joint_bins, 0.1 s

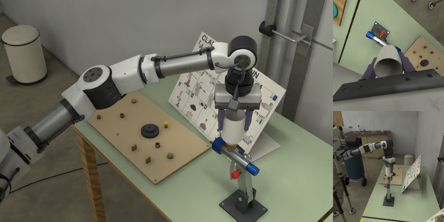R joints 10 107 81 53 -99 -107 -97, 746 -391 274, -1 -1 -100, -52 85 0, 57. Torso joints 628. Base. Camera -36 -702 1030, 63 42 -65, 55 -83 -1

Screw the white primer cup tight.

129 126 125 128 131 126 166 118 128 128 128 128
